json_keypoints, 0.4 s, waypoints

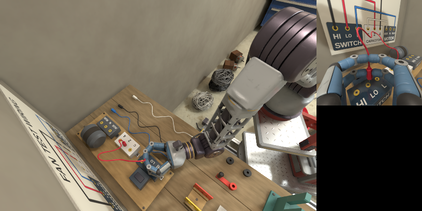R 827 417 108, 89 46 -1, 46 -89 0, 0, tips 19 -7 129, 18 5 130, -18 12 129, -18 -13 130. Base. Camera 711 554 655, 18 -57 -80, -97 -24 -5
{"arm": {"points": [719.8, 362.1, 108.5, 822.0, 425.7, 107.9, 831.2, 407.9, 107.8], "thumb": [18.8, -7.0, 129.0], "index": [18.4, 4.7, 129.7], "middle": [-18.4, 12.4, 129.3], "ring": [-18.4, -12.8, 129.6]}, "base": [0.0, 0.0, 0.000]}

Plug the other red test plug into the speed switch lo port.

{"arm": {"points": [718.7, 366.0, 102.5, 820.8, 429.7, 101.9, 830.0, 411.8, 101.8], "thumb": [18.7, -1.5, 125.8], "index": [18.4, -5.5, 123.3], "middle": [-18.4, 3.2, 124.8], "ring": [-18.4, -2.1, 124.3]}}
